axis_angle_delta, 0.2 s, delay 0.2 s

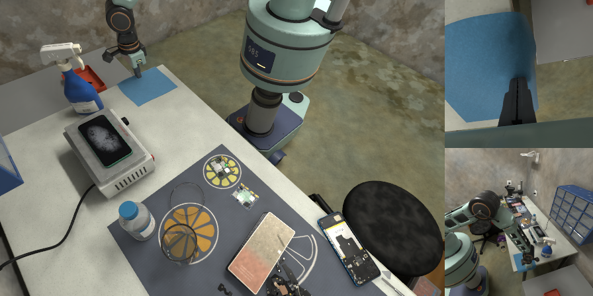R 559 -208 -13, 0 0 -100, 0 -100 0, 0. Camera 804 466 579, -40 -37 -84, -75 66 7

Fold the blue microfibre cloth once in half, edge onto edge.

position: 0.1 0.1 -0.1; rotation: -0.15 -0.26 0.95 0.1
